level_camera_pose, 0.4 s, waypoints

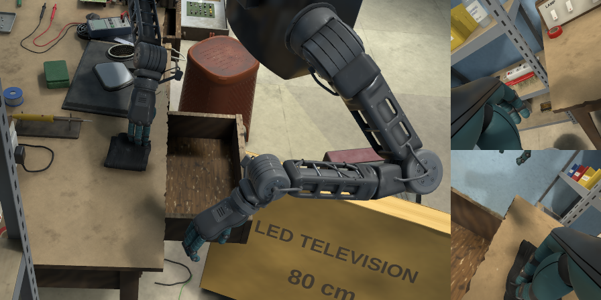R -73 1124 1134, -2 99 -14, -9 -14 -99, 0, tips 14 38 125, 20 50 125, 4 51 126, -12 48 121. L 98 1043 755, 0 100 -1, 91 0 41, 55, tips 15 -12 124, 21 -82 126, 4 -82 125, -13 -82 121. Base. Camera 1870, 9 70 71, 99 -13 0
R482781534498599486491486401000t500500500i500500500m500500500r500500500 L525761439500600499591500541055t500500500i500500500m500500500r500500500 B500500500

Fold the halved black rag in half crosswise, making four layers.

R482781534498599486491486401029t501486499i501519500m500519499r500520500 L524761439500600499591500541055t500501500
